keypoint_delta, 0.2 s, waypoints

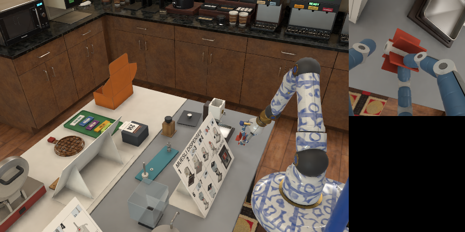R 361 1058 1257, -35 87 35, 42 -19 89, 29, tips 0 -54 147, 7 -1 143, -7 -1 143. Base. Camera 1924, -1 59 81, 100 2 0

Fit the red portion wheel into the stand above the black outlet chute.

R499469483504505487494500500t500499500i486498492m515499492 B500500500
